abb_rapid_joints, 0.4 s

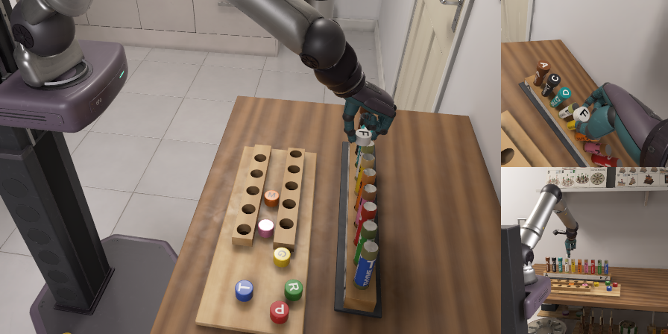R joints 14 48 8 76 28 28 -53, 706 -34 169, 0 0 -100, 93 36 0, 15, tips 15 25 124, 15 68 125, 7 44 68, -10 41 60, -21 40 55. Torso joints 776. Base. Camera 613 -753 685, -14 74 -65, 98 18 -1
MoveAbsJ [14.2,47.5,7.8,75.8,28.2,27.6,-53.4], vmax, fine, tool0;
g_MoveTo 15.4;
Set_thumb [14.9,25.4,124.3];
Set_index [14.7,68.1,125.3];
Set_middle [6.7,43.6,68.5];
Set_ring [-9.6,40.6,60.5];
Set_little [-21.3,40.1,55.0];
Set_torso [776.0];
Set_base [0.0,0.0,0.0];

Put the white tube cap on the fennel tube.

MoveAbsJ [10.9,49.5,6.4,72.7,27.4,27.4,-50.4], vmax, fine, tool0;
g_MoveTo 0.7;
Set_thumb [15.5,29.8,123.8];
Set_index [15.8,63.2,124.6];
Set_middle [6.6,43.6,68.6];
Set_ring [-9.7,40.8,60.1];
Set_little [-21.0,40.0,55.0];
Set_base [0.1,0.0,0.0];
